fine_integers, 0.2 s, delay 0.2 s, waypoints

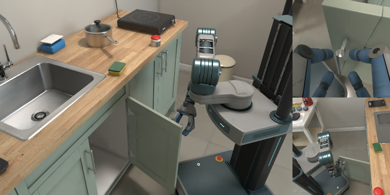R 255 -130 632, 50 54 -68, 18 -83 -52, 50, tips 0 -34 157, 34 0 157, 0 35 157, -35 0 157. Camera 752 793 1600, -25 -77 -58, -95 31 0
25466,-12984,63163,-24434,-332,-7465,5017,0,-3417,15741,3415,0,15694,0,3500,15702,-3482,0,15727

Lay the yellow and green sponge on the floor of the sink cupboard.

24800,-13833,63719,-24447,-298,-7574,5015,0,-3481,15724,3471,0,15691,0,3504,15696,-3408,0,15780
